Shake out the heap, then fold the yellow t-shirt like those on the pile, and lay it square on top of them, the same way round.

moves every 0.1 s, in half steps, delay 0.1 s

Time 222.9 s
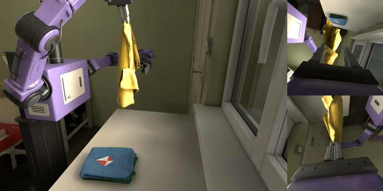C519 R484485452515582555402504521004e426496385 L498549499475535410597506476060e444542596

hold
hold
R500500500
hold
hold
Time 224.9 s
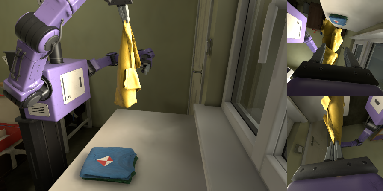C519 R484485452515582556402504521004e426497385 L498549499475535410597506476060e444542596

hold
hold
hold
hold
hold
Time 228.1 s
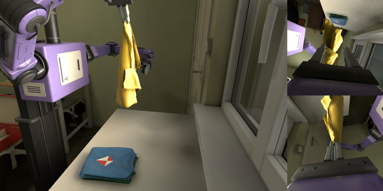C519 R484485452515582556402504521004e426482369 L497549498475535410597506476060e443522597

Re500482488 Le503474499
R498498499
hold
hold
hold
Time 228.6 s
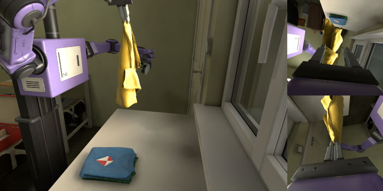C519 R484485452515582556402504521004e426480367 L498549498475535410597506476060e444518597

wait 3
R500500500498494496500
R500500500496488495500
R501502498493476491500
R503502499490468489500
R504504498489462487500
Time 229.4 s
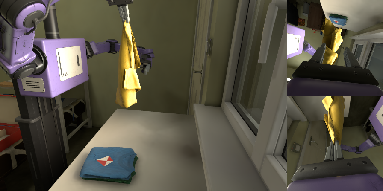C519 R484485451513583554401508510004e428480368 L497549498475535410597506476060e444518597

R504506498489458487500
R502506497490458485500
R502504497490458485500
R502504497490458485500
R502504497488458486500e525506517
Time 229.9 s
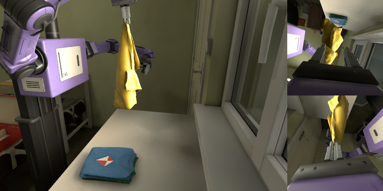C519 R485486451506586551403518481004e431481371 L497549498475535410597506476060e444518597

R504504498488456486500
R504504498488456486500
R505506496489458487500
R503504495489458487500
R503504495489458487500
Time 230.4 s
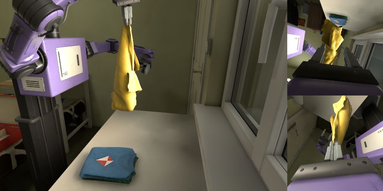C519 R486487450500589545415524453004e436482375 L498549499475535410597506476060e444518597

R502504497488458486500
R505504496489458484500
R504504498489458484500
R505504496490458485500
R503504495489456487500e516506519
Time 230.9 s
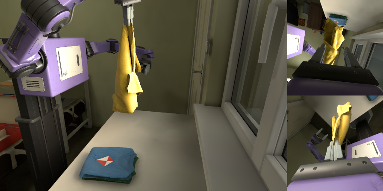C519 R487488449498592538433527431004e438482378 L498549499475535410597506476060e444518597

R503506495488456486500
R505506496488458486500
R505504496488458486500
R505504496489458487500
R506504494489458487500
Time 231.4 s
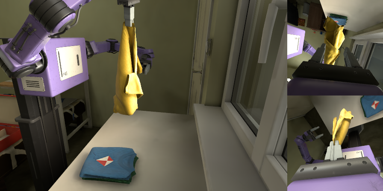C519 R488489448497596529461526411004e441483382 L498549499475535410597506476060e444518597

R506504494489458484500
R508504495489458484500e502494513
R508504495489458484500e497488510
R505504496488456486500e494484510
R505502496489456487500
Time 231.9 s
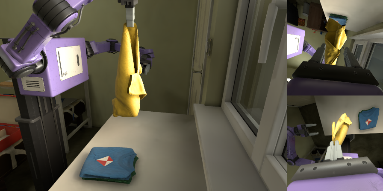C519 R489490448499598521491521403004e441481384 L498549498475535410597506476060e444518597

R505504496489458487500e492488505
R508504495489460487500
R508502495491464488500e491488504
R505502496492472490500e493490503
R502500497495482492500
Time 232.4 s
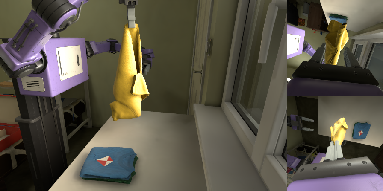C519 R490491447503599515519514403004e440479386 L498549498475535410597506476060e444518597

R501500498498490496500
hold
hold
hold
hold
